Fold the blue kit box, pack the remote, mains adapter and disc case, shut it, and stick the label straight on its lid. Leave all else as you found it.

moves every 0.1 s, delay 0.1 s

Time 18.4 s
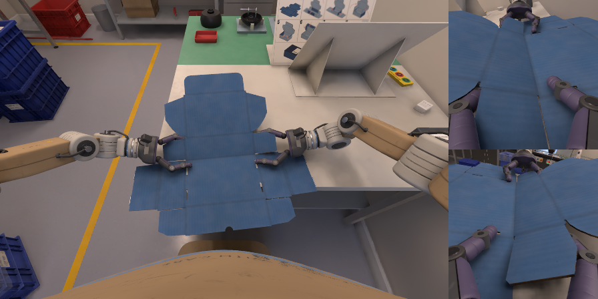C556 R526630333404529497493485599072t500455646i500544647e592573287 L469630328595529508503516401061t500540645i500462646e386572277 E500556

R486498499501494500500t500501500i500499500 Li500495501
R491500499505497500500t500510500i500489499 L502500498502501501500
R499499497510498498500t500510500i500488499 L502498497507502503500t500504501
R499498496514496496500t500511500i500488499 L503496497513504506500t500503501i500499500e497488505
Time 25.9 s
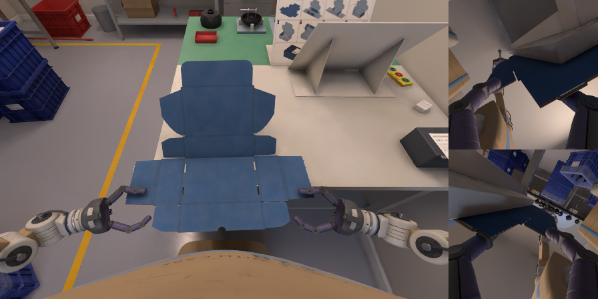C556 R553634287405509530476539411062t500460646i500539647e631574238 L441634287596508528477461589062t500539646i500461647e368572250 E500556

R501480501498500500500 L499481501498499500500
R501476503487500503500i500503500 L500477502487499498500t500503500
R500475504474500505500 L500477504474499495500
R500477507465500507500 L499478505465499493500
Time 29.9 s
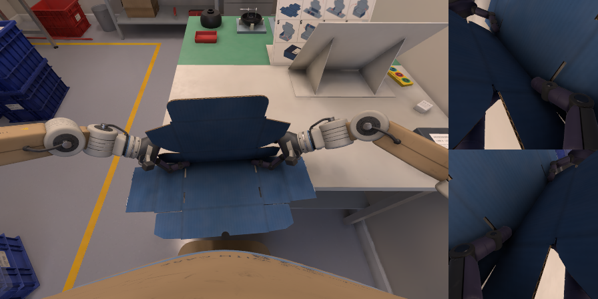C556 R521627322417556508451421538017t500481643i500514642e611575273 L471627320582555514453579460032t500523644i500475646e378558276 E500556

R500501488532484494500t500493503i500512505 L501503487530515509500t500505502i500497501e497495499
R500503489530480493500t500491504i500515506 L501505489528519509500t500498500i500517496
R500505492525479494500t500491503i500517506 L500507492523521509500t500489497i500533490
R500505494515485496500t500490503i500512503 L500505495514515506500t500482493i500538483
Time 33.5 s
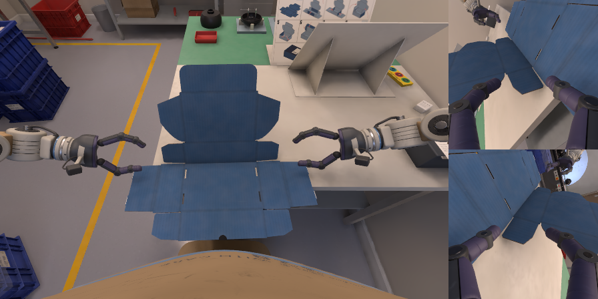C556 R553612316408538506465411530061t500461646i500539647e630563259 L438612312592538512468589468061t500539646i500461646e362549256 E500556

R503500473542488503500 L499500473542512501500
R502502474542489502500 L500502474542511501500
R501504474541490501500 L501504474541510501500
R500506475541492501500 L502506475541509502500
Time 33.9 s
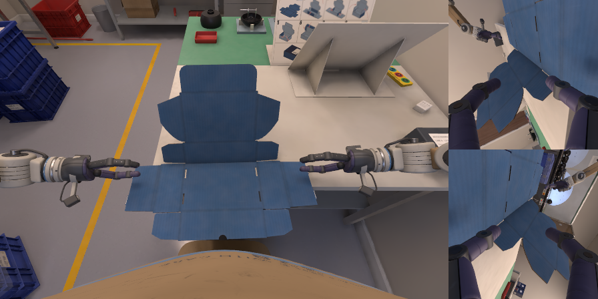C556 R554613306405530511468411468061t500461646i500539647e635561248 L438613302594530518466589529062t500539646i500461646e359549248 E500556

R500507475543492501500 L502507475543508503500
R499508475543493500500 L502508475543507504500
R499510476542494499500 L502510476542506504500
R499512477543495498500 L503512477542505505500
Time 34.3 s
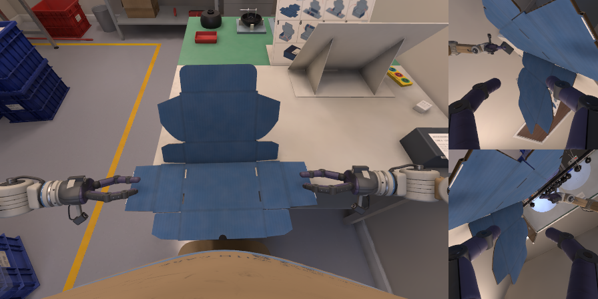C556 R554616296404522517474447419061t500461646i500539647e637560241 L439616292595522524468553578062t500539646i500461646e358551244 E500556

R499514478542496497500 L503514479542505506500e504513504
R499517481542496497500 L502517481543504506500
R500519484542497496500 L502519484542503506500
R500521489541498496500 L501522488540501507500
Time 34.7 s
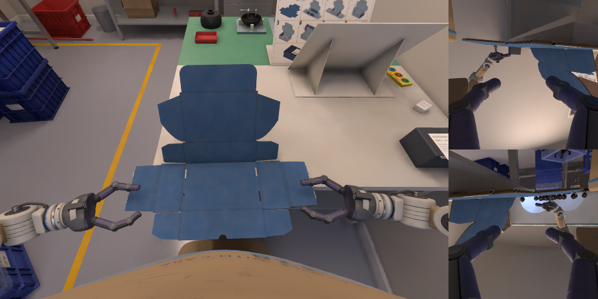C556 R553623288404514522478505403061t500461646i500539647e636564238 L440624285595514529471495596062t500539646i500461646e361558245 E500556

R500524491538499496500 L501523491537501507500
R499524494523500497500 L501523494522500504500
R499523496 L501522496
R500514498 L500514497501499500500
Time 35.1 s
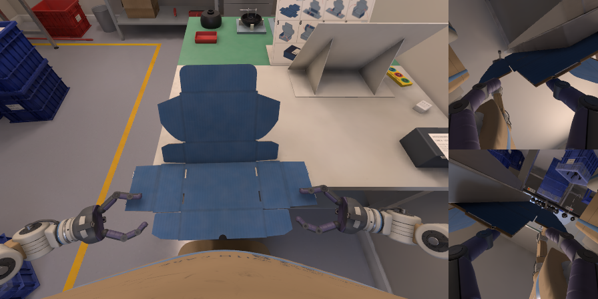C556 R553634286404509526480540410061t500461646i500539647e631573238 L440634282594509532473461588062t500539646i500461646e366570246 E500556

L500504499
hold
hold
R484499489t500501500i500499500 L518499492t500499500i500501500
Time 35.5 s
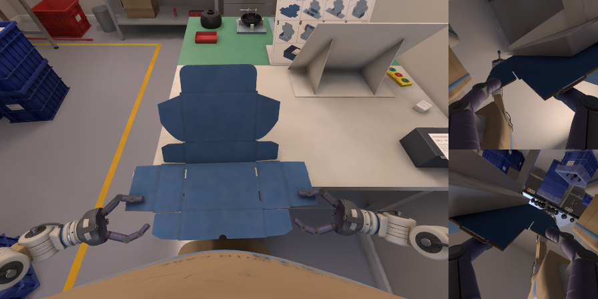C556 R553635286404509526480539410061t500461646i500539647e631574238 L441635282594509533473461588062t500539646i500461646e367572246 E500556

R467499480499500501500t500505499i500493499 L536499485499501500500t500495499i500507499
R457499483t500501500i500498500e493511501 L545499487t500499500i500501500e509509513
R454498492499501501500 L548499494499501500500e513513516
R453498497499501500500i500502500 L549498499499500500500e516515516
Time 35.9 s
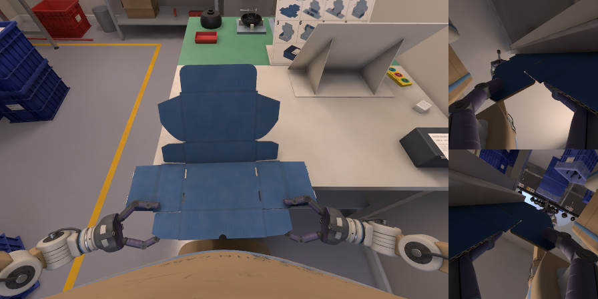C556 R537635280404508526479538410056t500463646i500536647e628578238 L458635278594509532473462589057t500537646i500464646e370575251 E500556

R456498497496500500500t500505500i500497500 L546498500496500499500t500495500i500504500
R473495496484499500500t500506499i500490498 L528494498484501498500t500493499i500510499
R491491496471498500500t500504500i500496500 L509491497471503498500t500496500i500504500
R500489498465497498500t500505499i500493499 L499489498465504500500t500496500i500505500
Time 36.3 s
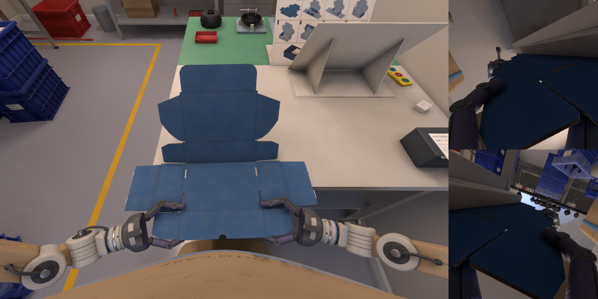C556 R525633279404513523479518404047t500467646i500531646e626581240 L470633277595513528474482595048t500533646i500469646e373576255 E500556

R501489501463496496500t500515497i500481496 L498489501463504502500t500487497i500518496
R501489503463497493500t500523493i500468489 L499489503462502505500t500477493i500531489
R501488506461499491500t500524492i500466486 L500488505460501507500t500475492i500534487e492471514
R500489508459503489500t500512497i500482494 L500489509458498509500t500486496i500520493e496472517
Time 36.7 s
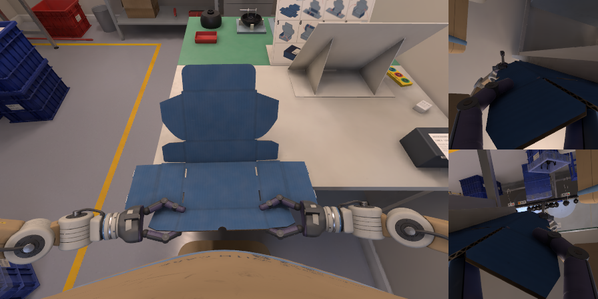C556 R525629280405530508481467407014t500482642i500512641e629575245 L470629278594530514476533591014t500517642i500487641e368565259 E500556

R498490512457507487500t500502500i500498500 L499490514457494511500t500499500i500503500e499475518
R497491514458511487500t500503501i500499502 L500491517458491511500t500498501i500501502e503479520
R497492515460513488500t500502501i500501502 L501492517459490510500t500498501i500499502
R496493517461514490500t500501500i500499500 L502493520461488509500t500498499i500500501
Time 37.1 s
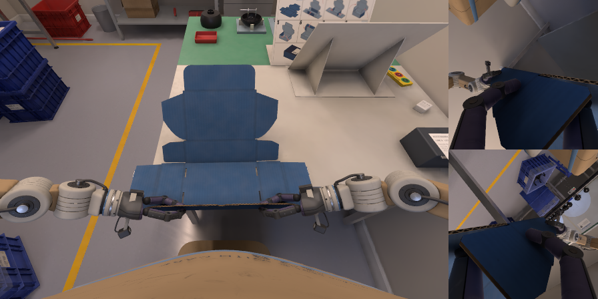C556 R524626285412548498461427444011t500483644i500511642e627572255 L470626284588548500460574554011t500517644i500489642e369556266 E500556

R496495518463514491500t500501499i500499499 L502495521463488509500t500499498i500501498
R496496519466513492500t500499499i500501499 L503496521466488508500t500501499i500499499
R497497519467513492500t500497499i500504500 L502497522467488507500t500503499i500496499
R497498520470513492500t500491500i500512502 L502498522470488507500t500509500i500488502
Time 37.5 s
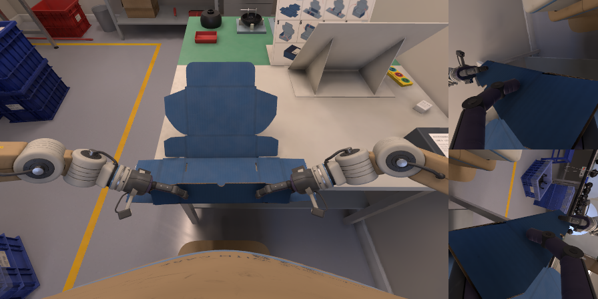C556 R523625294418556486443418500018t500479644i500514642e621572265 L471625294582556487443583500019t500521644i500486642e374553275 E500556

R498500519474513493500i500511502e483497524 L501500522474489507500t500507501i500488503
R500502516480512494500t500493501i500510503 L500502517480490506500t500506501i500490503
R501503511486510494500t500493501i500507502 L499503512485491505500t500506502i500493503
R501503506491507496500t500492502 L499503505491493504500t500507502
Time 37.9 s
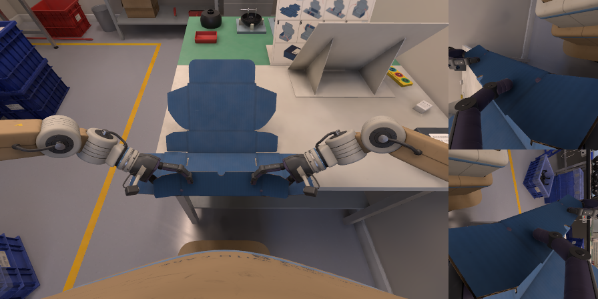C556 R523626299420558483440424525026t500479643i500521643e616572273 L471626300580557482440576475027t500521643i500478643e379553280 E500556

R501502501497503498500t500486503i500511503 L499502501498496502500t500514503i500489503
R501500494506498501500t500482504i500515504 L499500494506502499500t500518503i500486503
R501498487514493504500t500480504i500516505 L499498487515507496500t500519503i500485504e492497493
R501498481524489506500t500482502i500514503 L499497481524510494500t500517503i500486504
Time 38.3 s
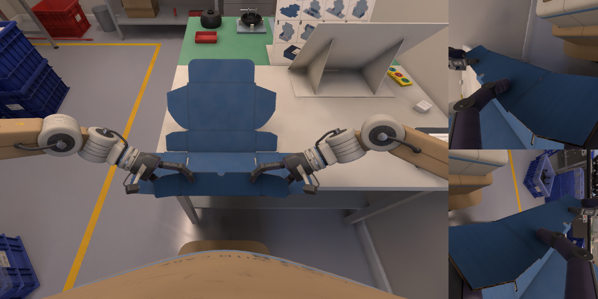C556 R523625298419557484441420514047t500469645i500532647e617571270 L471625298581556483442580487046t500531645i500468646e378552278 E500556

R501499479531488508500t500493501i500504501 L498499479531512492500t500507502i500495502
R502502479534487509500t500508499i500484497 L497502480535513492500t500492499i500515497
R502503482536486509500t500520496i500469491 L497502483536514491500t500480495i500532490
R502502487539484508500t500527492i500461485 L498502487538516492500t500473492i500539485
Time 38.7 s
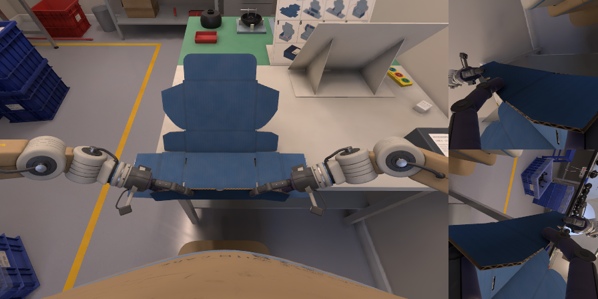C556 R524626291415552495453419465033t500474645i500524645e624572261 L470625291585552494453581536033t500526645i500476645e372554271 E500556

R502501490540483507500t500519494i500473489 L498501490540517493500t500482494i500526489
R504500494533485505500t500505498i500492497 L496501494533515495500t500496499i500507498e496500495
R509499496524489502500t500493503i500510505 L493497497523511497500t500508503i500490505
R523498498514493501500t500480505i500526508 L488485499514507499500t500520505i500474508
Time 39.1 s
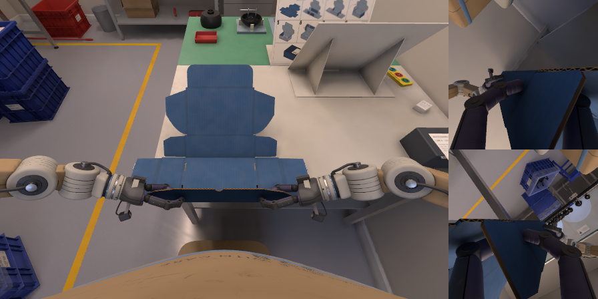C556 R525626288412548500470444422006t500485642i500508640e627571255 L468626289588547499471556578008t500515642i500491641e369554268 E500556

R536496499507497500500t500479505i500528507 L486471499507503500500t500520504i500473506
R543495499504498500500t500485502i500519503 L485464499504502500500i500480503
R543494499503498500500 L485464499503502500500t500505500i500492500
R543495499503498500500t500499500i500502500 L485465499503502500500t500501500i500498500
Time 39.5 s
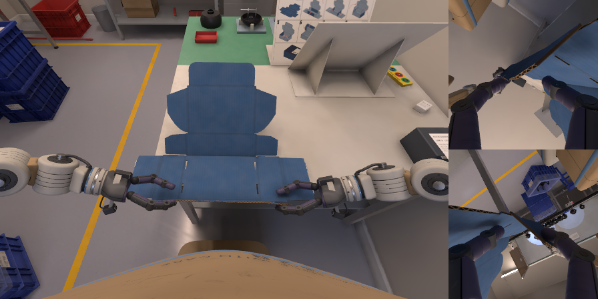C556 R542624288412548500473451417053t500464646i500534647e634562249 L462613289588548500474549583053t500535646i500465647e363546260 E500556

R540495498501500500500t500506500i500493500 L487466501500501500500t500499500i500502500
R523496489489510499500t500512500i500488500 L497475507487494502500t500494499i500509499
R508496481477521498500t500513500i500488500 L507484514473486504500t500499500i500501500
R498497476471527497500t500513500i500488500 L513490517467481506500e510493523
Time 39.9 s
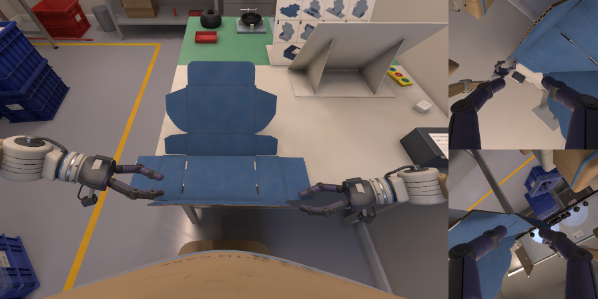C556 R553623285413550505461440430034t500475646i500525647e639554242 L460602292587550499465561571045t500531646i500470646e362541258 E500556

R494498476470528498500t500513500i500488500 L514490518466479506500e512491526
R489501479470529500500t500503499i500496499 L514491518467478506500
R485505482471530502500t500510496i500485494 L514493517467477506500
R483507486471531503500t500503499i500496499 L516494517467476506500
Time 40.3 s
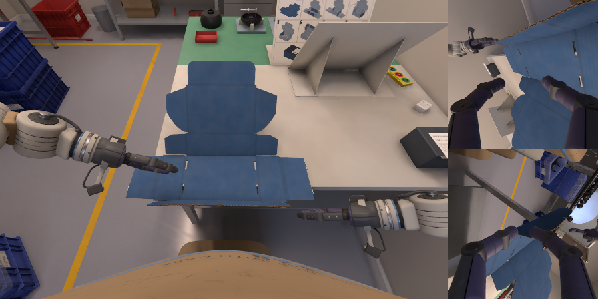C556 R548624276420556519441420489007t500487644i500511644e640550236 L467599301581558499442581513050t500533646i500467647e367538268 E500556

R483508489474528503500t500512497i500485495 L518497515468476506500
R488505493484518502500t500516493i500479490 L519501514468475506500
R496501497494507501500t500499501i500500501 L519504513469474506500e521496524
Rt500500501i500499500 L519506511469473506500
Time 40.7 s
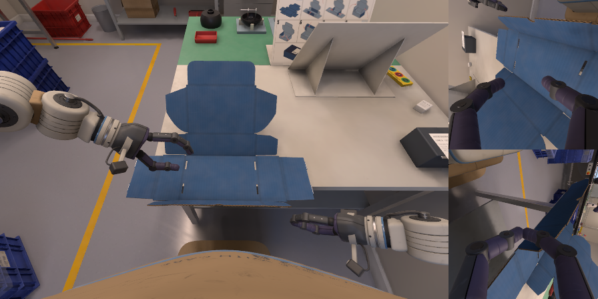C556 R544627274423559525444419519000t500493643i500505643e639553235 L474600306577564499440571463050t500533646i500467647e375536278 E500556

Rt500496502i500505503 L519508509470472506500
Rt500503499i500497499 L518511507471473506500
Rt500497501i500504502 L517513507472472506500
Ri500504502 L516515506472471506500
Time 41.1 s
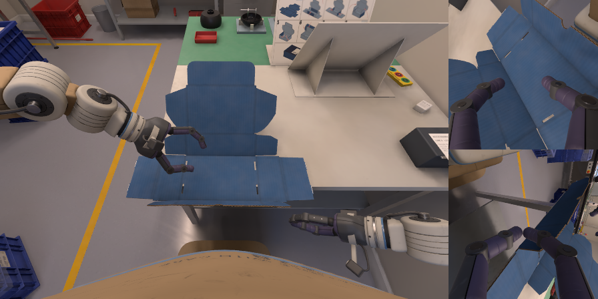C556 R544627274423559525444419518000t500491645i500507644e639553235 L482605310571571499460540418050t500533646i500467647e384538287 E500556

L515516504473470506500
Ri500502501 L513517503476472506500e521507513
L512518502479476505500e520509511
L510520501488485503500e516510508
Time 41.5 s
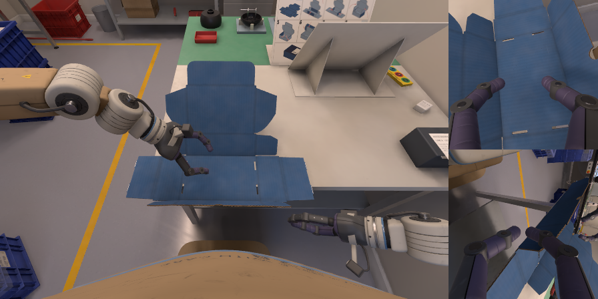C556 R544627274423559525444419518006t500488646i500511646e639553235 L488615312564576499497501400050t500533646i500467647e393542293 E500556

L509520501
L509521500500499500500
L508519500
L505511500
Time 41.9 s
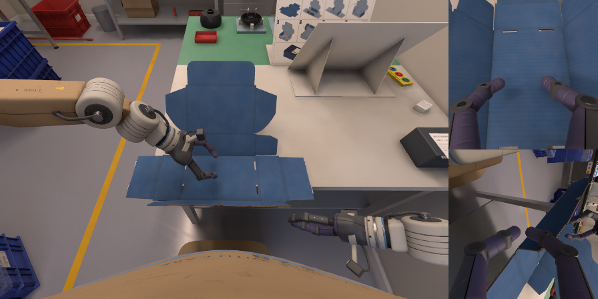C556 R544627274423559525444419518006t500488646i500511646e639553235 L492622313564577500500500400050t500533646i500467647e398547295 E500556

hold
hold
L499499498
hold
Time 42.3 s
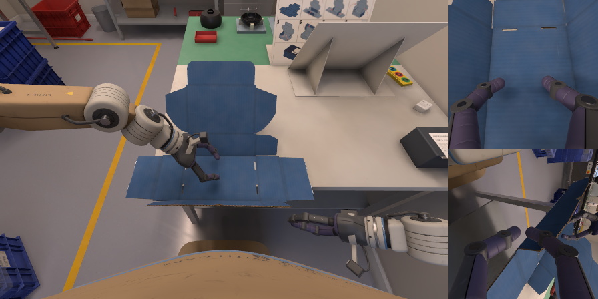C556 R544627274423559525444419518006t500488646i500511646e639553235 L492623313564577500500500400050t500533646i500467647e399548295 E500556

hold
R498499498
hold
hold
hold
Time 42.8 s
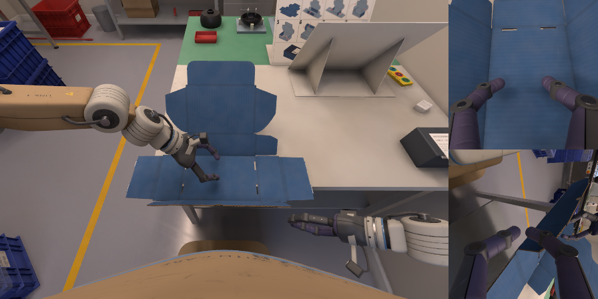C556 R544627274423559525444419518006t500488646i500511646e639553235 L492623313564577500500500400050t500533646i500467647e399548295 E500556

R486498501500501500500 L497509498500501500500
R476499504500502500500 L495519497
R477501507e492522512 L496521497500501499500
R487503509e493514512 L498516498
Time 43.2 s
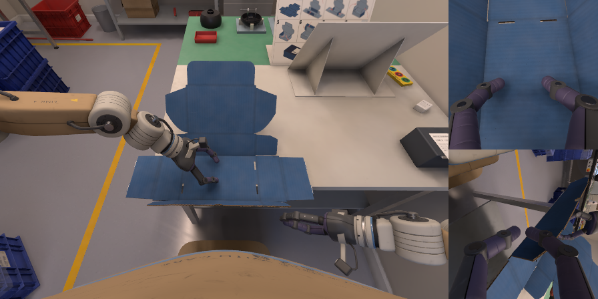C556 R537627275423559526445419519006t500488646i500511646e637560238 L491630312564577499499500400050t500533646i500467647e399552294 E500556

R502503516500497499500 L500509498
R513500523500493500500 L499506498
R510494531500490500500
R501489535500488500500 Li500500501
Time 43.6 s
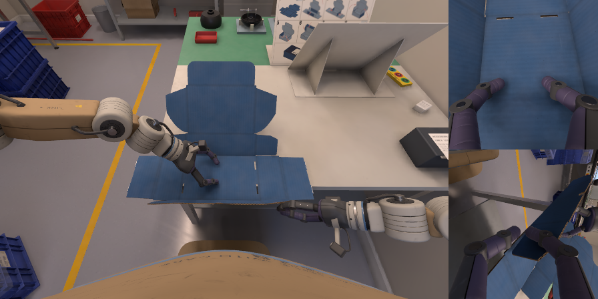C556 R539627287421559518443419513006t500488646i500510646e636560244 L491631313565576499498500400050t500534646i500467646e399553294 E500556

R490485535500487499500
R480485531500486499500 Lt500500501
R470488525500485500500
R464492517500484500500i500502501
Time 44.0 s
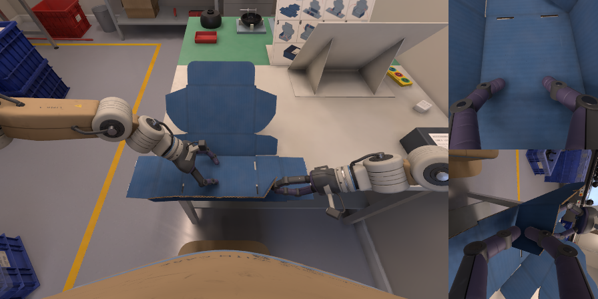C556 R532623298419558504442419502005t500488646i500509646e628566259 L491631313565576499498500400050t500534646i500468646e399553294 E500556

R461498506500482499500i500503501 Li500499502
R461503496500481499500
R465507487500480500500i500503501
R473510482500482500500 Li500498501
